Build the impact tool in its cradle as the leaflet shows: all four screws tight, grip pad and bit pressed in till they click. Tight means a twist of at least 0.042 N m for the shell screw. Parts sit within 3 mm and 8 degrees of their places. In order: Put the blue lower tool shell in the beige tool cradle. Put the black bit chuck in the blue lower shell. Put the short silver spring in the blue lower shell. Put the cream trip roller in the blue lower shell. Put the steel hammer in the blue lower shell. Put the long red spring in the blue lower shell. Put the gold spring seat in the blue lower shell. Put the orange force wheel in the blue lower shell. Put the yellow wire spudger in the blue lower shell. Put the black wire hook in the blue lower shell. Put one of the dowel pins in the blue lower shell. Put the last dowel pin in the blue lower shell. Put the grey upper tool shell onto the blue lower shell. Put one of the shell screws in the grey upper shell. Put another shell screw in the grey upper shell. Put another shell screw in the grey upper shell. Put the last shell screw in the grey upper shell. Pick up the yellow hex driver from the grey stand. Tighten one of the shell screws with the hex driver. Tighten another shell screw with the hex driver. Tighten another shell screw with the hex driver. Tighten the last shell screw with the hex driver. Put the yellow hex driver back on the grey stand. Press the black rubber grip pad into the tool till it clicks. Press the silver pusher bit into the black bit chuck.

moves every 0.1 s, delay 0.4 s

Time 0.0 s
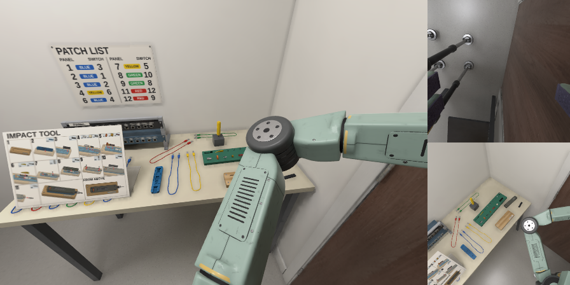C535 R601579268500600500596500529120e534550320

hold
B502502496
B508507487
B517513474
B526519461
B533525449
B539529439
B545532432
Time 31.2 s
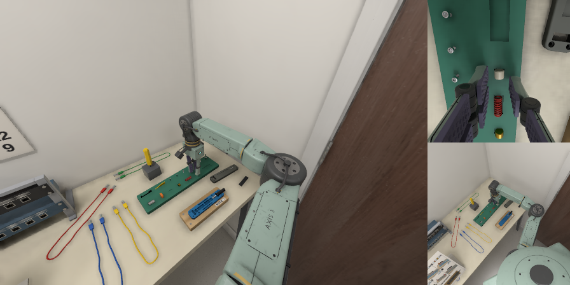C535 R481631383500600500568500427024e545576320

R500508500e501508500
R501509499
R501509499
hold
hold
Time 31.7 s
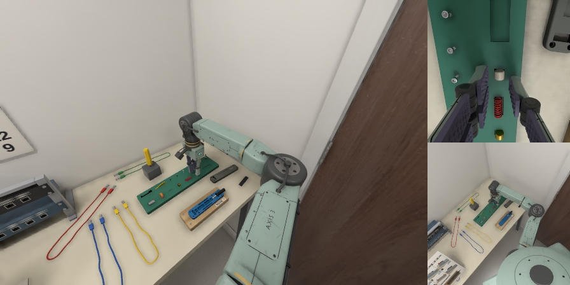C535 R481632383500600500568500427024e545577320

hold
R499500500500500500476
hold
R500500500
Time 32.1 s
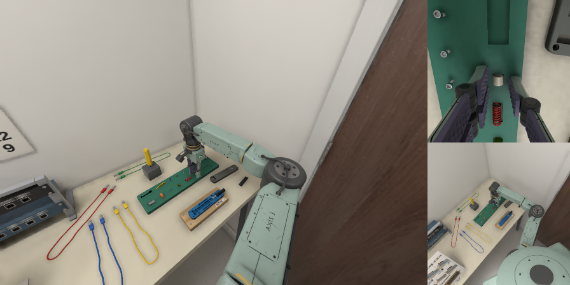C535 R481635383500600500568500427024e546580320

hold
hold
hold
hold
hold
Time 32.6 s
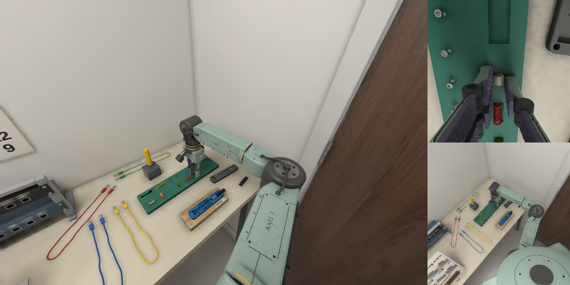C535 R481635383500600500568500427011e546580320

hold
hold
R500489500
R501477498
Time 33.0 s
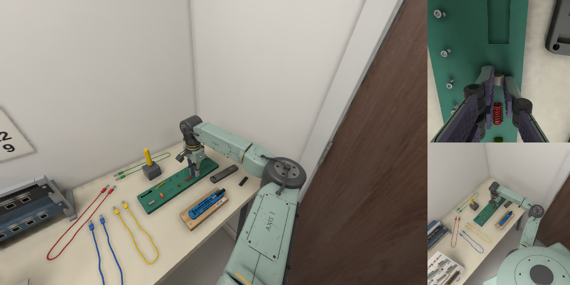C535 R481635383500600500568500427011e546580320

R505470488
R511472476
R517480465500501500500
R520491458
R522496455499502500500
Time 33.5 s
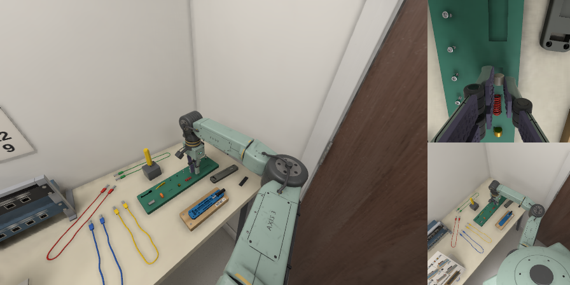C535 R482629382500600500568500427011e546577320

R522498455
R521499456
R519501459499501500500
R515510468
